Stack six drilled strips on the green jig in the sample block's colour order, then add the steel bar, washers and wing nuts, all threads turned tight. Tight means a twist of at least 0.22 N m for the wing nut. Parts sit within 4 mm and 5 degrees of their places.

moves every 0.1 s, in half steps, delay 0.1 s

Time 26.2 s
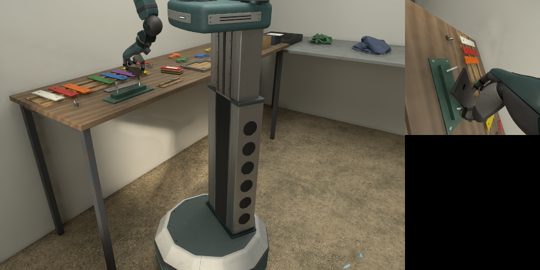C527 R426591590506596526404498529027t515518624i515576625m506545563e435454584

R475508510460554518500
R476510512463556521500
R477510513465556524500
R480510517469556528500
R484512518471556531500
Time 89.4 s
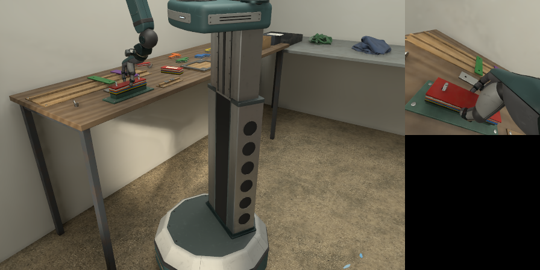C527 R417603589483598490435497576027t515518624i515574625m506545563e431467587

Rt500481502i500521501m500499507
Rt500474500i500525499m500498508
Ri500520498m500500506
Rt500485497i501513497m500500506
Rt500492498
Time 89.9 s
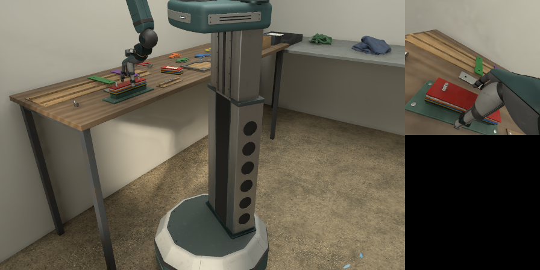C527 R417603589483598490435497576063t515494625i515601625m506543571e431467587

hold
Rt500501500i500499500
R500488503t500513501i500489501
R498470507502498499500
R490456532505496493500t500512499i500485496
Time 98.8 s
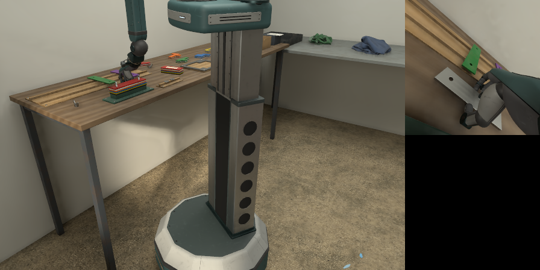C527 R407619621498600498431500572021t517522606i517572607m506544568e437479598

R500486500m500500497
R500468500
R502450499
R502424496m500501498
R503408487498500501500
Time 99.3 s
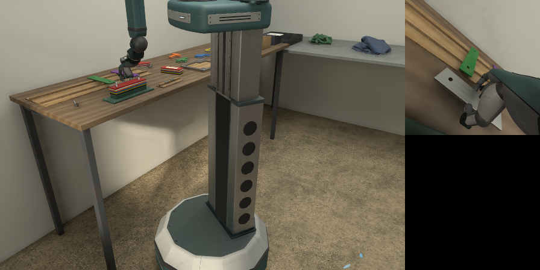C527 R408612621498600498431500572021t517522607i517572608m506544565e438470597

R512416461498498501500
R522440432498494501500
R527466413500490500500
R528486405499488498500
R526498406497486500500
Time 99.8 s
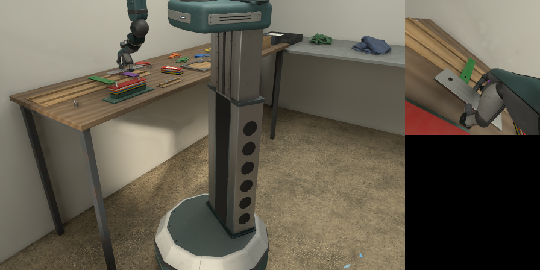C527 R412596606497600498427499568022t517522607i517572608m506545563e437456589

R524500413498488501500
R519504435498490501500
R511506460499494498500
R505504481499496498500
hold
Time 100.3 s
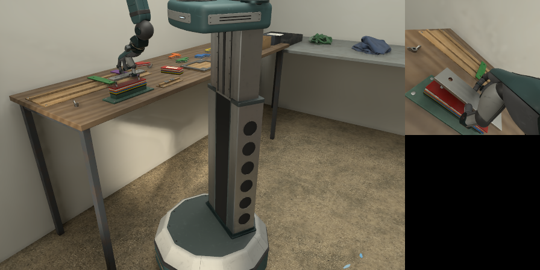C527 R417597590498600497421500562022t517522607i517571608m506545563e432458584

hold
hold
hold
R498500501
R498504501501498502500
R498506501
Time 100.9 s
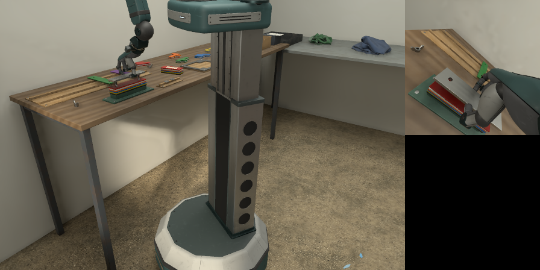C527 R417598589497600497421500561022t517522607i517571608m506545563e432459584

R500506500
R500508500500500500500
R500508500
R500506500
R502500499
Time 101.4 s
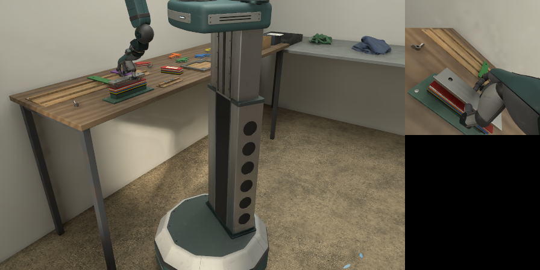C527 R417601589497600497421500561022t517522607i517571608m506545563e431461585

hold
hold
R500506500
R500516500t501512496i502488495
R500518500t500504499i500496499
R500514500t500499500i500501500
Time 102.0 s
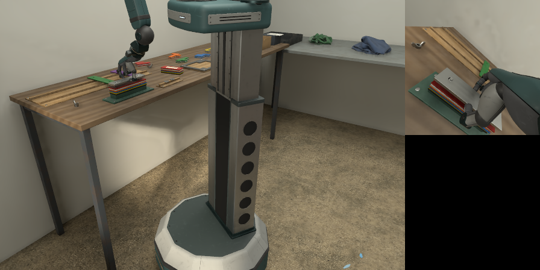C527 R417603589497600497421500561022t517521607i517571608m506545563e430464585

Rt499497500i499503500
Rt498495501i500505500
Rt498492502i499508501m500499505
Rt499495501i499506501m500500506
Ri499503501m500500506
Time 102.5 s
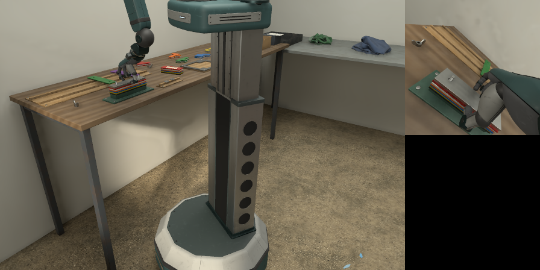C527 R417604589497600497421499561029t515517608i517577608m506544564e430465585

Rm500500506
Rm500499505
hold
Rm500500502
hold
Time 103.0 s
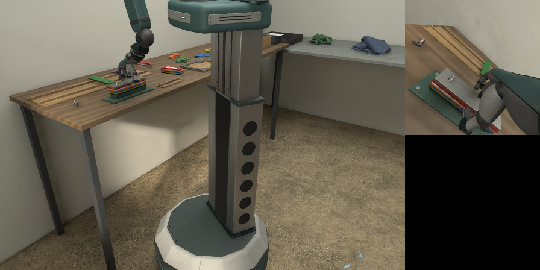C527 R417604589497600497421499561033t515514608i516580609m506543574e430465585

R501498502t501505498i501495498
R505480506500502500500
R514460514500504500500
R542450541502516499500t500503500i499499500
R569452570502528499500t500504499i500496499m500500499
R587468589502536499500t500503500i500497500m500500501
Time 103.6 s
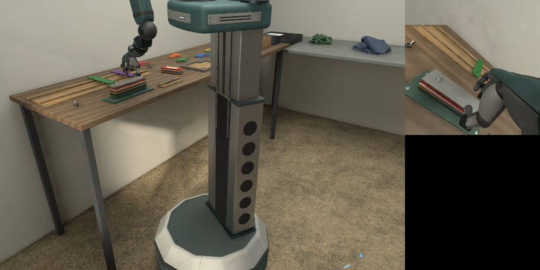C527 R425595597497600498428499569024t516520606i516574607m506544574e439456591

R595484596500538497500t501504499i501495499m500500499
R597494599500538497500t501500501i500500501m500500501
R598502600503538497500t500503499i500496499m500500499
R601514601503536497500t500499501i500501501m500500501
R597526596500534497500t500499500
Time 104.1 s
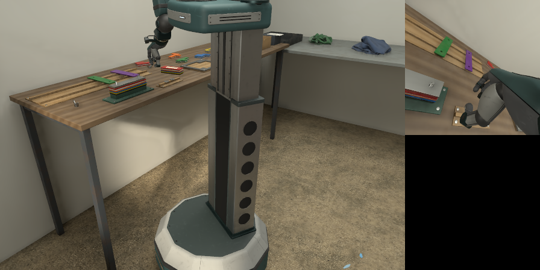C527 R446593619498600500452499588019t517523606i517570607m506544574e457453604

R583546582500528497500
R564562561500520497500
R538560536
R518546516502504499500
R508528504
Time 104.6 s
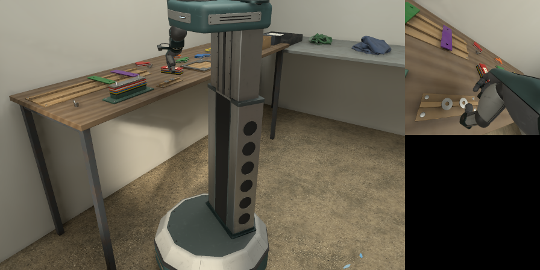C527 R462607635500600499469500595021t517522606i517572608m506544574e472466617

R504516502
hold
R500504500
hold
hold
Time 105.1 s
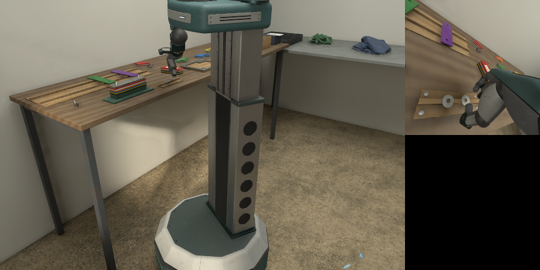C527 R462609636500600500470500595021t517522606i517572608m506544574e472469618

R500500500
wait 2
R499506498
R497514500
R497522500
R497526500t501506500i501494500
R499522498t500507500i500498499
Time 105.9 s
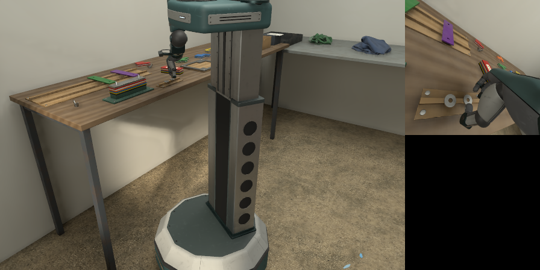C527 R462612636500600500470500595021t517522606i517572608m506544574e472472618

R500514500t500503500i500497499m500500498
R502508499t500507500i500495500m500500499
Ri500496501m500500501
Rt500502500i500496501m500500501
Rt500496500i500499500
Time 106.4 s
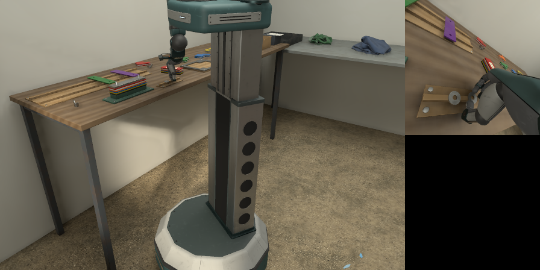C527 R462616635500600500469500595010t517530607i517566608m506544573e471475619

Rt500497499i500497498m500500499
Rt500500499m500500497
Rt501503499i501496499
Rm500500497
Rt500502500m500500497
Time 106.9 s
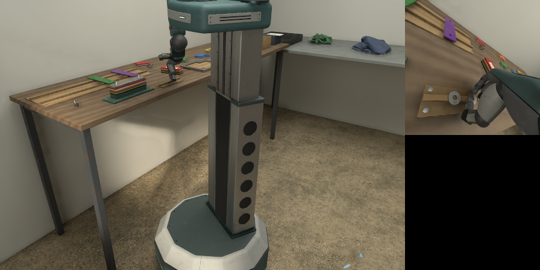C527 R462615635500600500469500595011t517528606i518564607m506543572e471475619

Rt500501499i500498499m500500497
Rt500502499i500497499m500500497
R500498500m500500497
R500492500
R500486500i501496498m500501498
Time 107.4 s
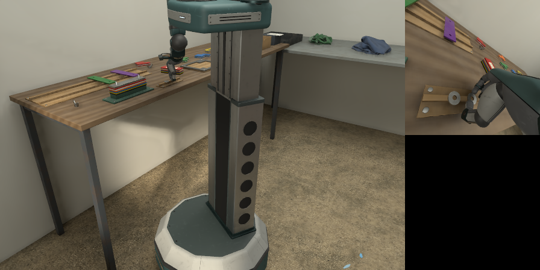C527 R462615635500600500469500595010t518528607i518564608m506544568e471475619

R499480498m500501498
R497466497500498500500
R492450494500496500500
R474430472500490500500
R451420447500482500500
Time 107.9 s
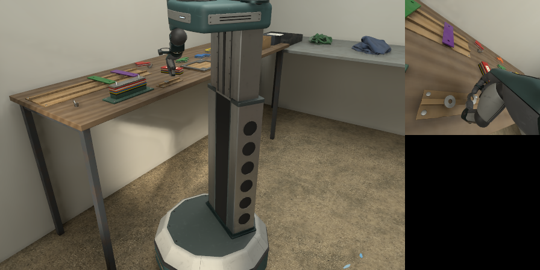C527 R461608635500600500468500595011t518528607i518564608m506545565e471467617

R429436424500472500500t499503498
R416460408500466500500i500495498m500500499
R408480402500462500500t500504497i501494497
R404492400498460501500t500505497i501493497m500500498
R403500398498458501500t500506497
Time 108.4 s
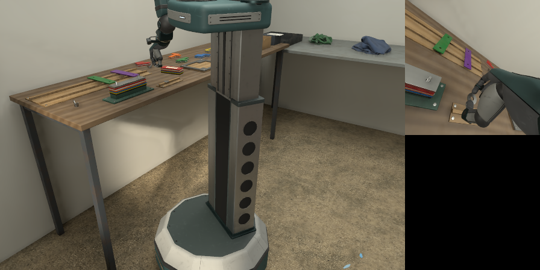C527 R442593613500600501443500582011t518529607i518564608m506545564e451454601

R402502397498458501500t500507497i502492496
R403504396498458501500
R403504396498458501500
R410506403498462501500i501492496
R420510413498466501500
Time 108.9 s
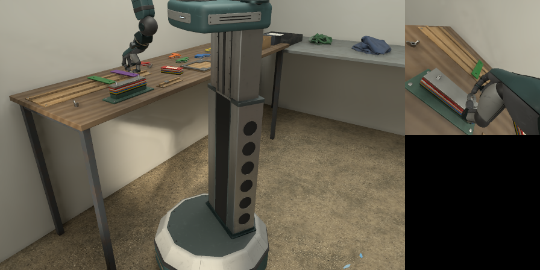C527 R420594590500600501419500558011t518529607i519564608m506545563e435454584

R444514435498476501500
R463516458498486501500
R481514480t500506497i501493497
R492510491500498500500t499503498i500495498m500501500
R497508497t499502498i500496498
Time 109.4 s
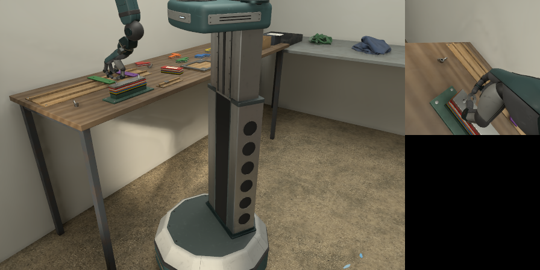C527 R407597577500600500409500542011t518529607i518564608m506545563e426457572

R499504498500500500500m500500501
R500502500
hold
hold
hold
R502504499
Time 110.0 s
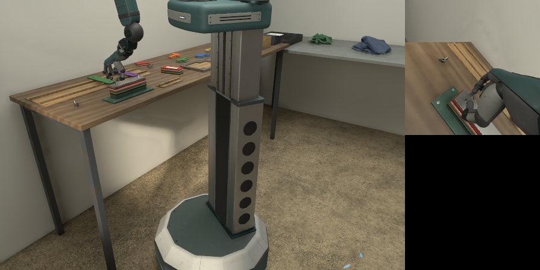C527 R407598576500600500409500542011t517529607i518564608m506545564e426458572

R503508497
R502508499
R500506500
R500504500
hold
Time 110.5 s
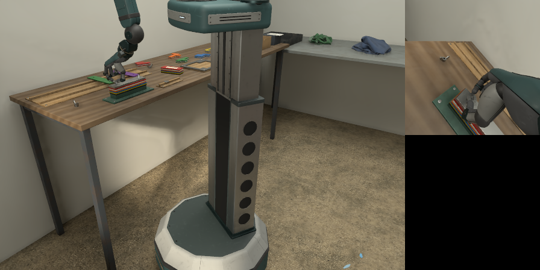C527 R407600576500600500409500542011t517529607i518564608m506545564e425460572

R500502500
hold
hold
hold
R502504499
R502508499
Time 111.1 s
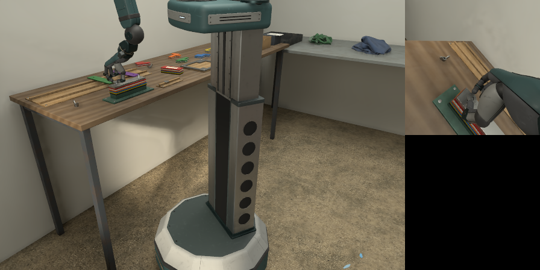C527 R407600576500600500409500542011t517529607i518564608m506545564e425460572

R500510500
R500512500
hold
hold
hold
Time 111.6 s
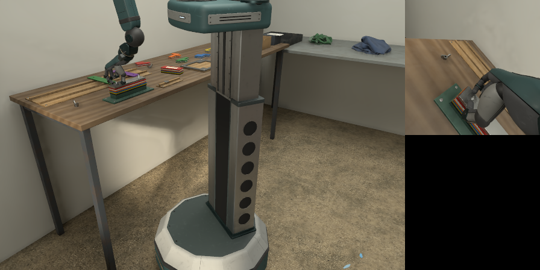C527 R408602576500600500409500542011t517529607i518564608m506545564e424462573

Rt500501499i501498499
Rt500499500i500499500
R500500500t500498500i500502500
Rt499495500i499505500
Rt499493500i499509500m500499503
Ri499507500m500499506
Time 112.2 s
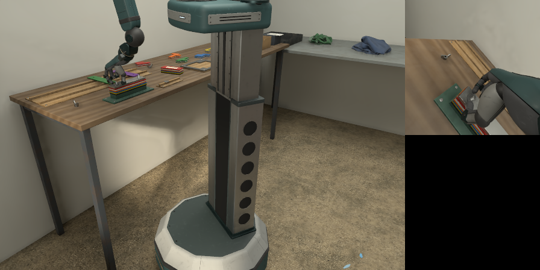C527 R408602576500600500409500542017t516524606i517569608m506544564e424462573

Rm500499507
Rm500500506
Rm500500505
hold
Rm500500502
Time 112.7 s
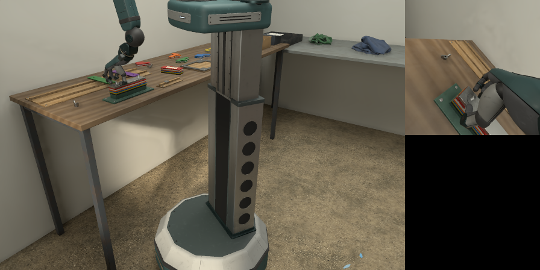C527 R408602576500600500409500542022t516521606i517573608m506543573e424462573

R500498500
R504488505i500499500
R512468511500504500500
R534458534500514500500
R565460566500528500500
R588472591500538500500
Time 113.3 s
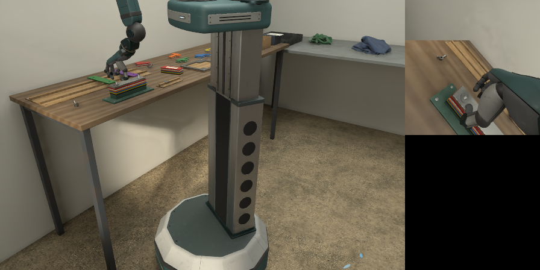C527 R412596581500600500412500548022t516521606i517572608m506543574e430455578

R597484602500542500500
R599494605500544500500
R601500606502544499500
R602508605502544499500
R602516605502544499500
